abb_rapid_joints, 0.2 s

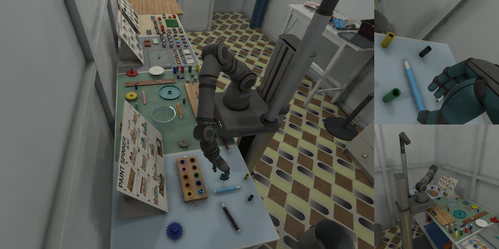R joints -12 45 43 104 14 34 -91, 267 384 90, 0 1 -100, -56 83 1, 29, tips 12 18 104, 20 60 105, 6 59 105. Torso joints 574. Base. Camera 519 758 858, -16 -65 -74, -98 19 5
MoveAbsJ [-12.1,44.5,43.4,103.5,14.2,34.1,-91.4], vmax, fine, tool0;
g_MoveTo 28.6;
Set_thumb [12.5,18.4,104.3];
Set_index [20.0,59.8,105.3];
Set_middle [5.6,59.3,105.2];
Set_torso [573.7];
Set_base [0.0,0.0,0.0];

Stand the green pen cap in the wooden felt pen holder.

MoveAbsJ [-10.6,42.6,45.7,109.2,14.1,33.1,-93.4], vmax, fine, tool0;
Set_thumb [12.3,18.5,104.2];
Set_index [19.9,59.9,105.3];
Set_middle [5.6,59.5,105.2];
Set_base [0.2,-0.1,0.0];
